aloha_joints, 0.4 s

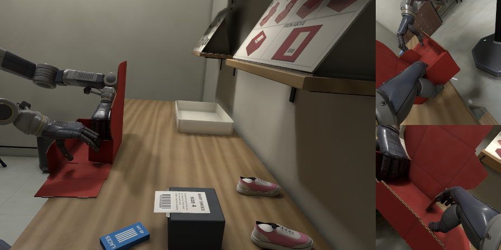R joints 68 25 -83 113 16 -55 20, 520 -143 856, 35 17 -92, 91 14 38, 61, tips 15 8 125, 21 83 125, 4 86 125, -12 86 122, -28 88 109. L joints 18 68 -66 42 97 -89 -92, 560 87 817, -1 -2 -100, 35 94 -2, 3, tips 17 -42 123, 23 -61 125, 5 -59 124, -13 -56 121, -27 -56 108. Torso joints 517. Base. Camera 605 -908 1193, 30 91 -30, 95 -28 9
[0.307, 1.194, -1.157, 0.726, 1.688, -1.556, -1.601, 0.03, 0.017, -0.042, 0.123, 0.023, -0.061, 0.125, 0.005, -0.059, 0.124, -0.013, -0.056, 0.121, -0.027, -0.056, 0.108, 1.188, 0.442, -1.450, 1.976, 0.271, -0.966, 0.343, 0.64, 0.015, 0.008, 0.125, 0.021, 0.083, 0.125, 0.004, 0.086, 0.125, -0.012, 0.086, 0.122, -0.028, 0.088, 0.109, 0.517, 0.000, 0.000, 0.000]

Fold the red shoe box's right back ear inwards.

[0.303, 1.184, -1.165, 0.716, 1.678, -1.549, -1.610, 0.00, 0.022, -0.081, 0.098, 0.020, -0.037, 0.115, 0.005, -0.049, 0.120, -0.012, -0.051, 0.119, -0.027, -0.056, 0.108, 0.698, 0.476, -1.261, 1.887, -0.189, -1.203, 0.701, 0.65, 0.015, 0.008, 0.125, 0.022, 0.085, 0.125, 0.004, 0.086, 0.125, -0.012, 0.086, 0.122, -0.028, 0.087, 0.109, 0.517, 0.000, 0.000, 0.000]
